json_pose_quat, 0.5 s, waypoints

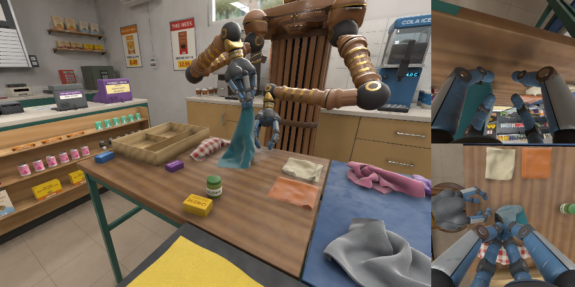R 613 -28 257, 2 29 -96, 71 -67 -19, 1, tips 0 -11 182, 11 1 181, 0 9 183, -10 -3 184. L 523 30 50, 57 15 -81, -74 54 -41, 55, tips 0 37 179, 37 0 178, 0 -37 179, -37 0 178. Base. Camera 1377 333 391, -77 -53 -36, -56 83 -2
{"right": {"position": [0.613, -0.028, 0.257], "rotation": [0.133, -0.913, -0.381, -0.067], "gripper": 0.001, "thumb": [0.000, -0.011, 0.182], "index": [0.011, 0.001, 0.181], "middle": [0.000, 0.009, 0.183], "ring": [-0.010, -0.003, 0.184]}, "left": {"position": [0.523, 0.030, 0.050], "rotation": [0.297, -0.474, 0.825, -0.079], "gripper": 0.055, "thumb": [0.000, 0.037, 0.179], "index": [0.037, 0.000, 0.178], "middle": [0.000, -0.037, 0.179], "ring": [-0.037, 0.000, 0.178]}, "base": [0.000, 0.000, 0.000]}

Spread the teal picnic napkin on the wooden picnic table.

{"right": {"position": [0.612, -0.053, 0.248], "rotation": [0.159, -0.909, -0.377, -0.082], "gripper": 0.000, "thumb": [0.000, 0.011, 0.168], "index": [-0.016, 0.000, 0.163], "middle": [0.000, -0.023, 0.165], "ring": [0.024, 0.000, 0.164]}, "left": {"rotation": [0.299, -0.475, 0.823, -0.083], "gripper": 0.054, "index": [0.037, 0.000, 0.179], "middle": [0.000, -0.038, 0.178], "ring": [-0.038, 0.000, 0.179]}}
